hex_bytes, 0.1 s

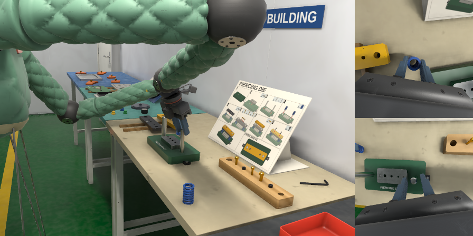R 32 338 1090, 30 92 26, 64 0 -77, 34. L 27 400 1361, 40 92 2, 7 0 -100, 31. Base. Camera 1315, 1 26 97, 100 -4 0

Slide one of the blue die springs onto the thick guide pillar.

7D28347767EC7FD835A7781F86E6E87F97E9819CF9800800800
